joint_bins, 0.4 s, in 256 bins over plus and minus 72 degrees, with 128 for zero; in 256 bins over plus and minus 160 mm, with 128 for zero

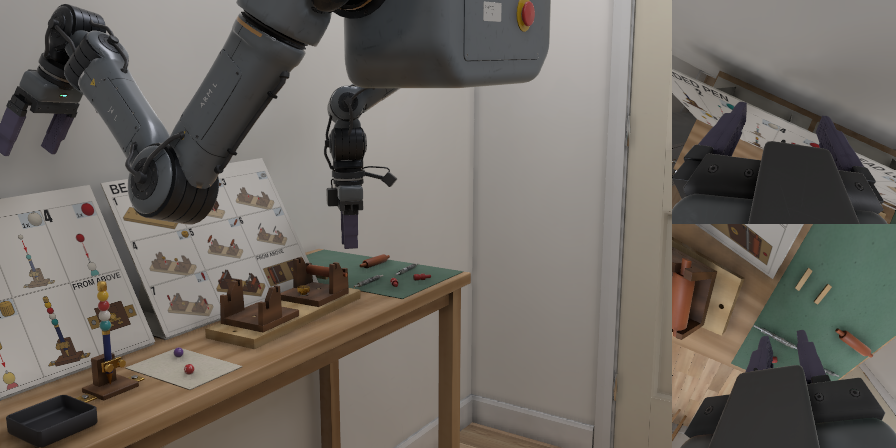R joints 75 54 -109 99 -61 -13 89, 418 -315 91, 0 1 -100, 70 -72 -1, 34. L joints 29 13 -11 104 6 -104 16, 614 291 344, 48 21 -85, 26 -96 -8, 94. Torso joints 625. Base. Camera -584 1007 464, 61 -77 -20, -79 -61 -2

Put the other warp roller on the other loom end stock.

131 133 123 118 133 135 86 93 128 128 128 128 128 128 128 255 129 128 128 128
